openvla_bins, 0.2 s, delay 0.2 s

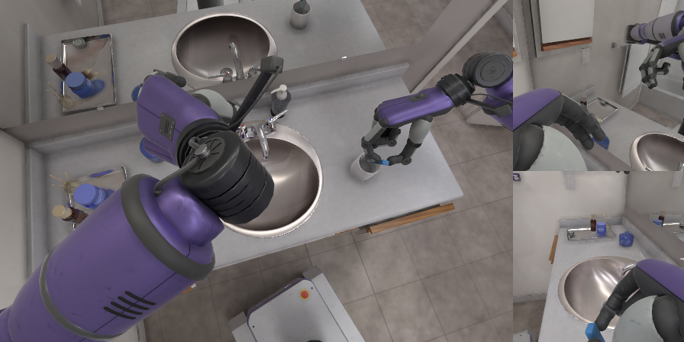R 386 -27 861, -13 80 59, -98 -17 3, 5, tips 30 60 196, 30 104 198, 11 79 111, -18 75 99, -39 73 90. L -112 -157 607, 18 -31 93, 94 34 -7, 107, tips 26 -16 218, 42 -148 219, 11 -149 219, -17 -70 116, -37 -68 104. Camera 963, 4 -33 -94

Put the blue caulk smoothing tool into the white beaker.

127 132 142 133 129 129 0 127 130 127 128 127 127 128 128 128 128 128 128 128 128 127 128 128 128 128 128 128 162 128 128 128 128 128 128 128 128 128 128 128 128 128 128 128
